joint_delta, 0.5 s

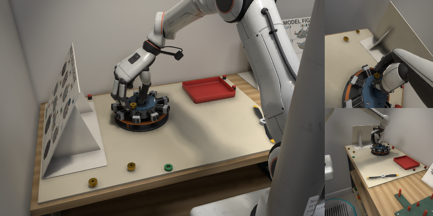R joints -7 36 81 20 78 -138, 660 212 101, 11 2 -99, -21 98 0, 30, tips 22 41 177, 34 93 178, 9 93 178, -14 57 94, -30 56 85. Torso joints 508. Base. Camera -248 370 628, 82 -24 -52, -29 -96 -2

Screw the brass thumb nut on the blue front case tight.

R500504494495507504490t500505500i500494500m500496500r500500500l500500500
